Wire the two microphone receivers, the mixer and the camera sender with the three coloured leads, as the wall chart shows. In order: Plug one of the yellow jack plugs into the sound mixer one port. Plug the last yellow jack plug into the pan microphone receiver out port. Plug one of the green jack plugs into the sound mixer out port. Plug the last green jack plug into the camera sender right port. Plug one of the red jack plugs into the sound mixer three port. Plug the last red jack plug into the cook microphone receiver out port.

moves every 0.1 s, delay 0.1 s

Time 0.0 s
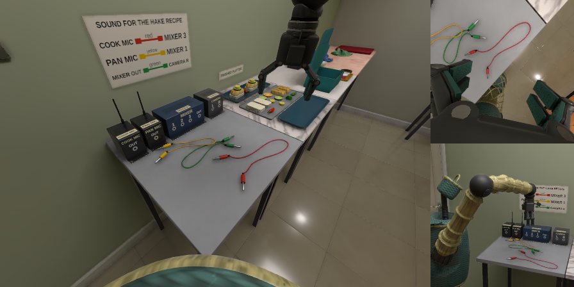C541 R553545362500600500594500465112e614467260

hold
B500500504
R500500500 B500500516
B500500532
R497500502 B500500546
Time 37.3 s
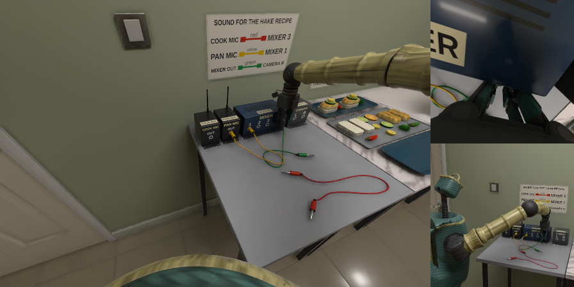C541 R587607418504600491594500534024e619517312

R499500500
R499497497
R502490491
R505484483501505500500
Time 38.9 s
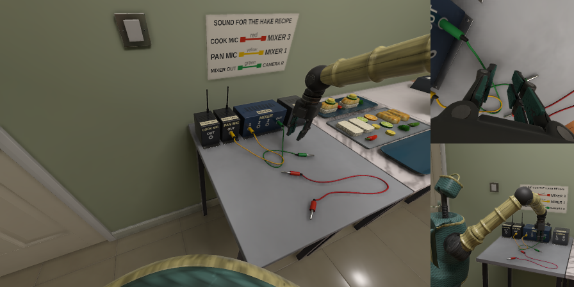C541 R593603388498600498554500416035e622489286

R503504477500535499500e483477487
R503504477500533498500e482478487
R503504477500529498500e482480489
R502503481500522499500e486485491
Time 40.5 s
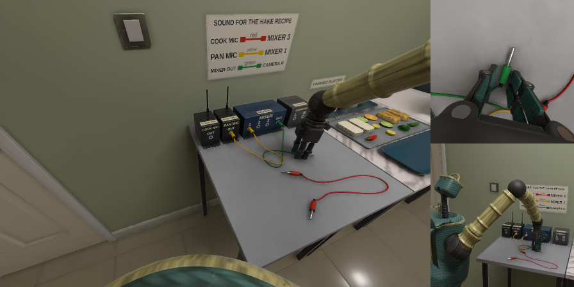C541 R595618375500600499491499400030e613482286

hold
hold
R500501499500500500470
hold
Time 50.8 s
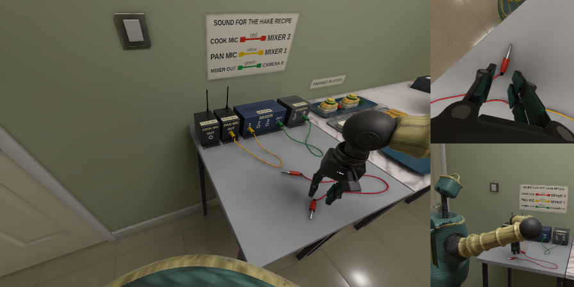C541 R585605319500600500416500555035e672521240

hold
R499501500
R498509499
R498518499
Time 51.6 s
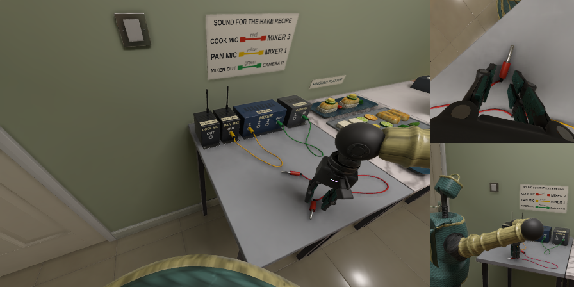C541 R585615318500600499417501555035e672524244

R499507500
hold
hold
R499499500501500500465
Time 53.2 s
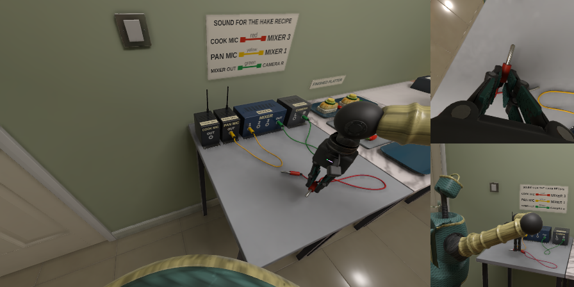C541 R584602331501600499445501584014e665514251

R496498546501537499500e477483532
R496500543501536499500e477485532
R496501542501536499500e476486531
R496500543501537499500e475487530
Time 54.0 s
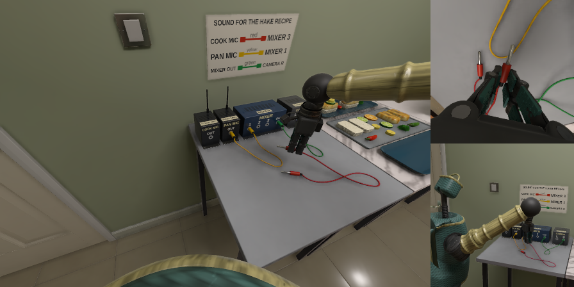C541 R581601370502600498551501586014e642503279

R495502547500536499500e468497533
R494507547500534499500e468501535
R493512545500531499500e470506535
R493514534501521499500e477508528
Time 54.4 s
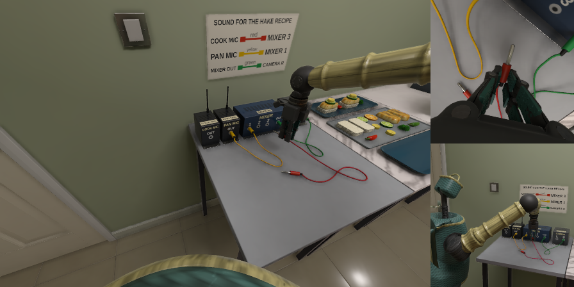C541 R579603390502600496588501548014e629503295

R494515521501510499500
R497509509501503500500
hold
hold
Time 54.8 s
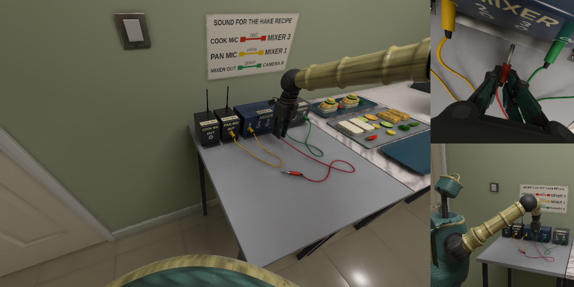C541 R577608398502600496594500534014e625506300

R500499499500500500500
R499500501
R498500504502500501500
R497500507503500501500
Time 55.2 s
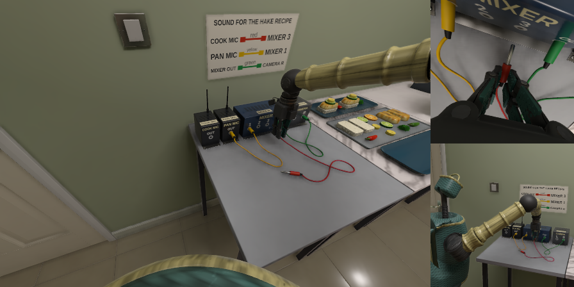C541 R577608398502600496594500534014e625506300

R497499508
R496500509501500500500
R496500509
R497500508
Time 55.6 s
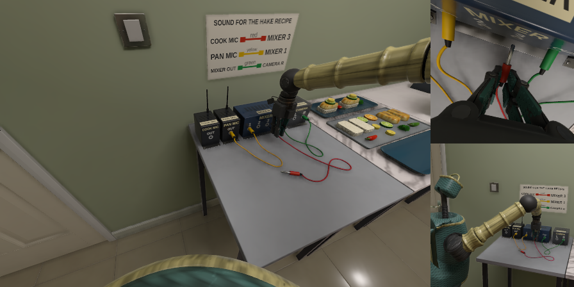C541 R576608402501600499594500534014e623506302

R497499508
R496499509
R495500510
R495500510
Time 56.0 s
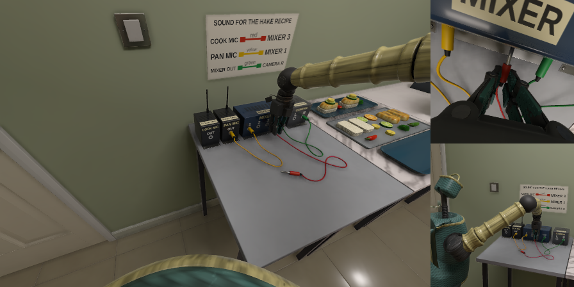C541 R574608406501600499594500534014e620508305

R496500509
R495500510
R495500511
R495500513e497507507
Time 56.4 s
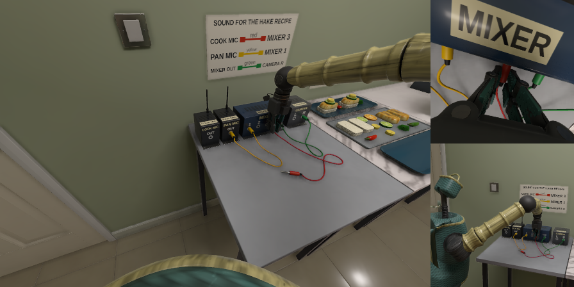C541 R573608409501600498594500534014e618509308

R494500516
R493500517
R495499513
hold
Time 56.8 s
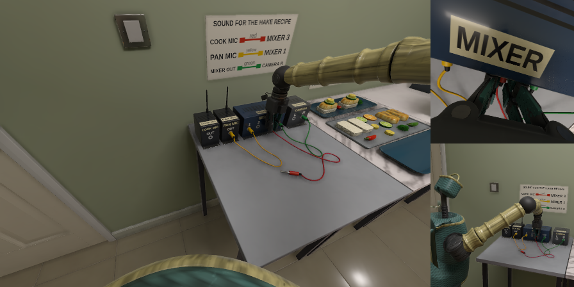C540 R572608412501600498594500534014e616511310

R498500504
R500500499
hold
R499500499
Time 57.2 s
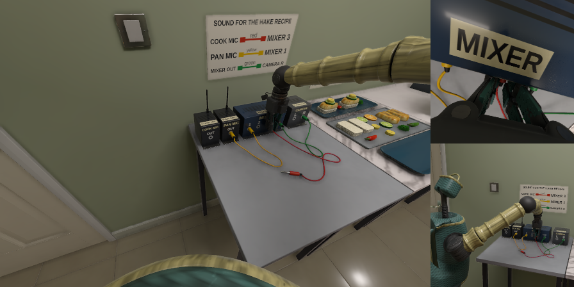C541 R572608411501600499594499534014e617510308

R499500499
R500500499
R500500499500500501521
hold
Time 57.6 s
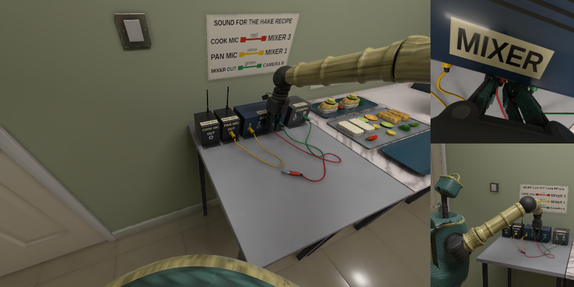C541 R572608411501600499594500534014e618510308

hold
hold
R499498499
R502491492
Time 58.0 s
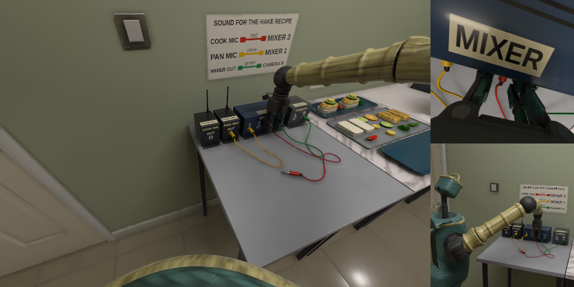C541 R572608411500600499594500534035e618510308

R505484484500498499500
R508481473500492500500e518486476
R509484464500485500500e526489471
R509491462500482500500e527492471
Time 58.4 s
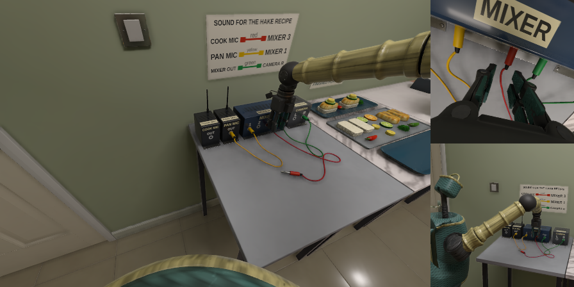C541 R575601400501600500589499545035e625504298

R507497463500482500500e525495474
R506502465499481500500
R505504466499481500500
R505504467499481501500
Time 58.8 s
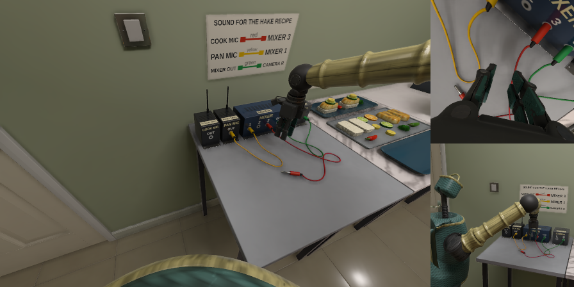C541 R578601385501600500573499568035e636503287

R505503467499481500500
R505503467499481500500e522505478
R505504468499482500500e523507478
R506504467500482500500e521506478
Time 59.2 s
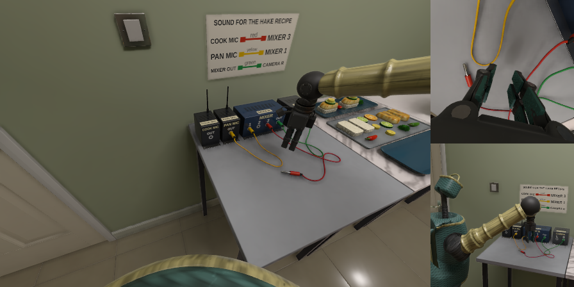C541 R580602371501600500551500586035e645504278

R506504466500481500500e520505476
R505504464499481501500e520507475
R506504463499482500500e520507474
R506504467499486500500e517506477
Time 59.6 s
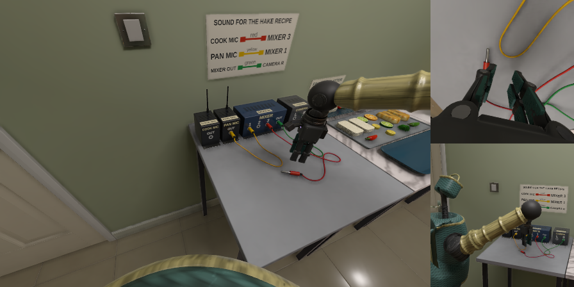C541 R583604355500600500525500597035e654507266

R504503474499490500500e513505482
R501502486499494500500
hold
hold
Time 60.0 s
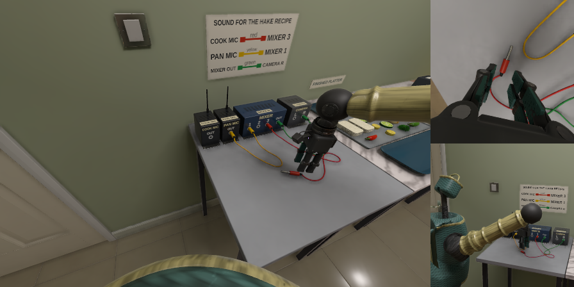C541 R584605348500600500515500599035e657508261

hold
R500509500500501500500
R499519500500502500500
R499524501500503500500
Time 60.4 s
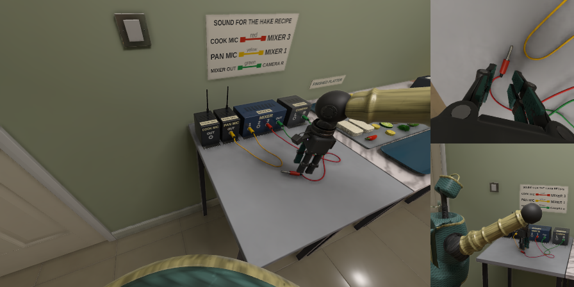C541 R584609348500600499517500599035e657509263

R498523501
R499518500e502508507
R500512499
R500506499
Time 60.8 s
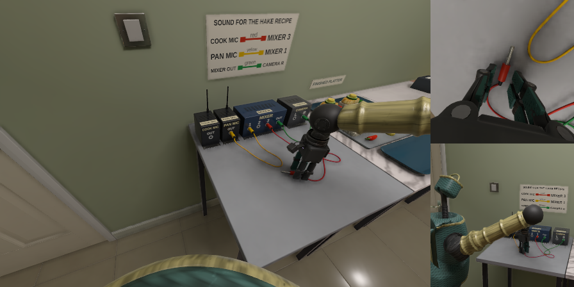C541 R584618348500600499518501598035e657512266

R499502500
hold
R499500500500500500465
hold
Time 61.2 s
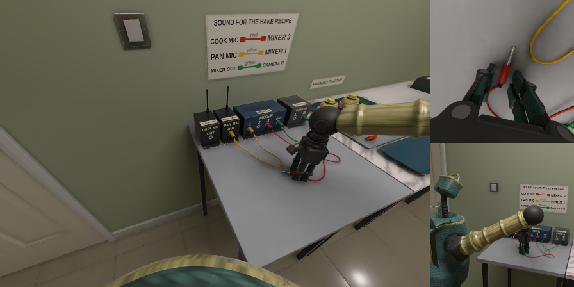C541 R584618348500600499518500598035e657512266

R500500500
hold
hold
hold
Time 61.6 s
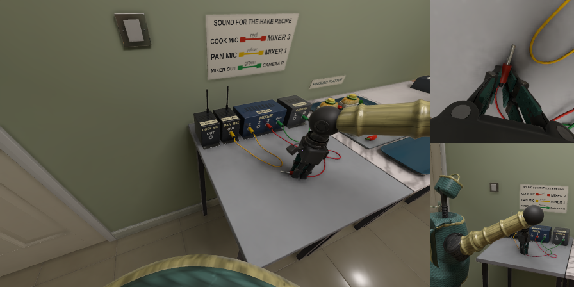C541 R584618348500600499518501598014e657512266

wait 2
R497489501
R493478501500502500500
R485468503500507500500e490484499
R475465505500511500500e484480505
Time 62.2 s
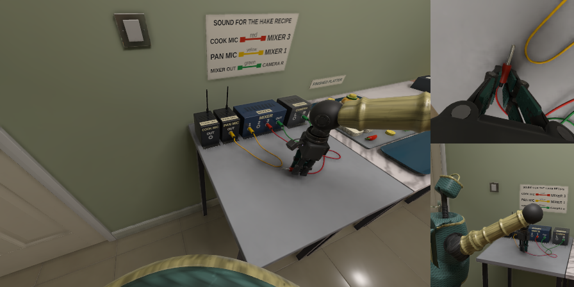C541 R581610349500600500523500597014e655508266

R463472508500515500500e474477516
R455484510500517500500e467477525
R452494512500517500500e464481529
R453499511500517500500e463484530
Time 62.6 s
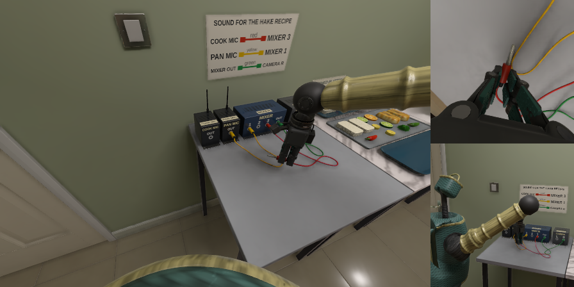C541 R563602353501600500545500589014e642498275

R455500510500518500500e463485528
R455499510500518500500e462485526
R455500510501517500500e461487524
R455500510501517501500e461488522
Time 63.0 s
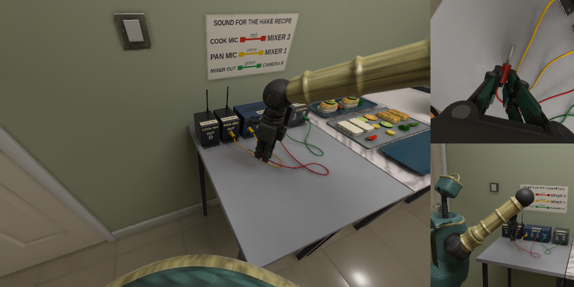C541 R543602358501600500567499574014e624492287

R455500510500518501500e459488521
R455500510500518500500e457489520
R453500511501517500500e455491520
R451501512501517500500e454493520
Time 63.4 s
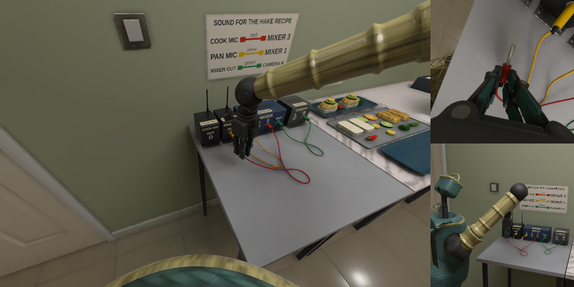C541 R523602362501600500585499553014e605487296

R454506516500516500500
R460512520500514501500
R473515520501509501500
R487514516501504501500
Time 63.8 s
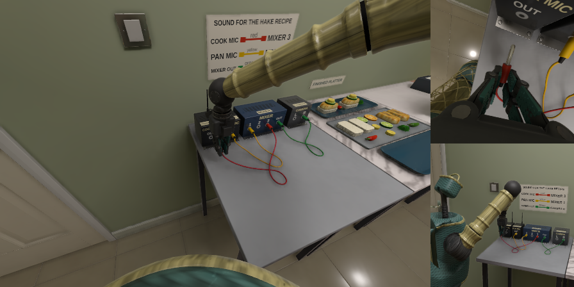C541 R506606370501600499594499535014e587488305

R497508508
hold
hold
hold
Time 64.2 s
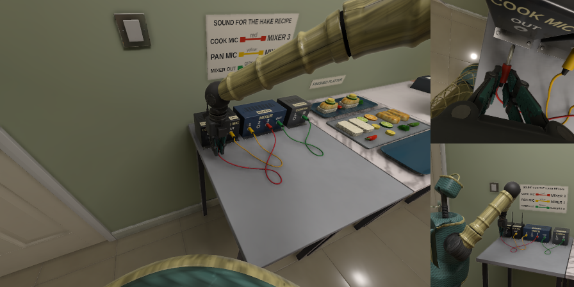C541 R505609372500600500594500534014e586489307

R499499504
R498499508499500499500e498506505
R497499510
R496499509500500500500
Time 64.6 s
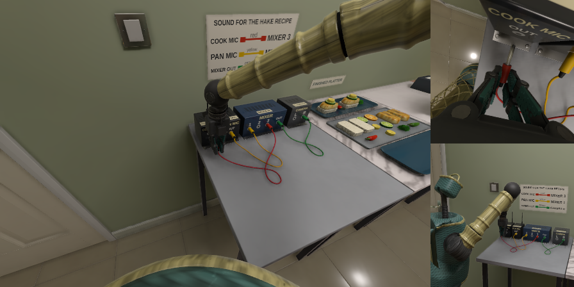C541 R505608375501600499594499534014e585491309

R496499508
R497500507
R497500509
R497500510
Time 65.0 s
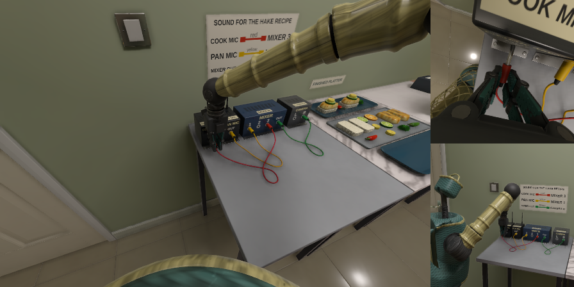C541 R503608379501600499594500534014e583492311

R496500509
R496499509
R496500510
R495500512
